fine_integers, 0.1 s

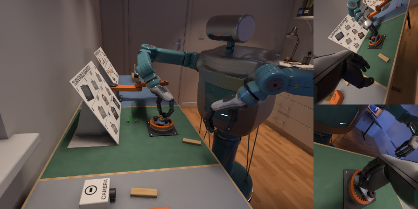R 502 -53 68, 1 -1 -100, -41 91 -1, 17, tips 15 30 124, 24 62 125, 7 62 125. L 502 250 133, 0 0 -100, -50 87 0, 29, tips 15 -25 124, 24 -69 125, 6 -68 125. Base. Camera 996 563 440, -54 -75 -38, -82 57 5
50192,-5290,6839,-6567,30687,-207,1654,1481,3039,12369,2374,6172,12532,665,6213,12486,50182,24998,13304,8134,-30319,-34,2860,1533,-2494,12422,2404,-6867,12525,626,-6841,12535,0,0,0

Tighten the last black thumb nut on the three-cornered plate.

50194,-5276,6839,231,31349,-49,177,1584,4069,12101,2273,5626,12386,639,5665,12292,50193,24988,13339,8137,-30322,-48,2877,1516,-2494,12416,2405,-6787,12524,623,-6803,12514,4,6,-1
